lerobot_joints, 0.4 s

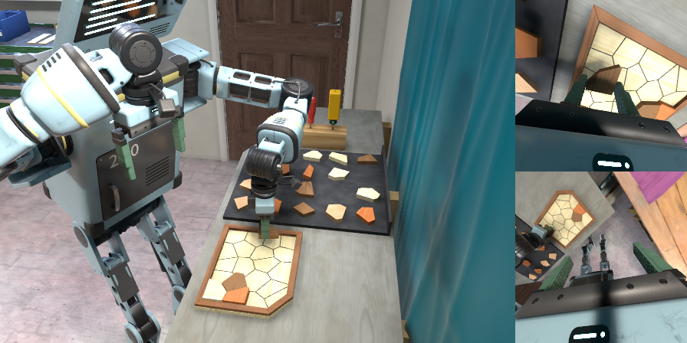R joints 130 35 -77 97 -63 113 -109, 399 -167 447, 0 0 -100, 0 -100 0, 110. L joints 93 36 -95 110 79 -83 114, 412 138 76, -1 1 -100, 63 -78 -2, 50. Torso joints 493. Base. Camera 998 -584 877, -54 64 -55, 78 63 -3
{"right_j1.pos": 130.1, "right_j2.pos": 35.1, "right_j3.pos": -77.4, "right_j4.pos": 97.3, "right_j5.pos": -62.8, "right_j6.pos": 113.1, "right_j7.pos": -109.5, "right_grip.pos": 100, "left_j1.pos": 93.2, "left_j2.pos": 35.5, "left_j3.pos": -95.2, "left_j4.pos": 109.6, "left_j5.pos": 78.7, "left_j6.pos": -83.2, "left_j7.pos": 114.3, "left_grip.pos": 45, "t1.pos": 493.0, "forward.pos": 0.0, "left.pos": 0.0, "turn_left.pos": 0.0}

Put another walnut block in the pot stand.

{"right_j1.pos": 130.1, "right_j2.pos": 35.1, "right_j3.pos": -77.4, "right_j4.pos": 97.4, "right_j5.pos": -62.8, "right_j6.pos": 113.1, "right_j7.pos": -109.5, "right_grip.pos": 100, "left_j1.pos": 93.8, "left_j2.pos": 14.2, "left_j3.pos": -93.8, "left_j4.pos": 84.5, "left_j5.pos": 81.0, "left_j6.pos": -83.6, "left_j7.pos": 103.2, "left_grip.pos": 40, "t1.pos": 493.0, "forward.pos": 0.0, "left.pos": -0.1, "turn_left.pos": 0.0}
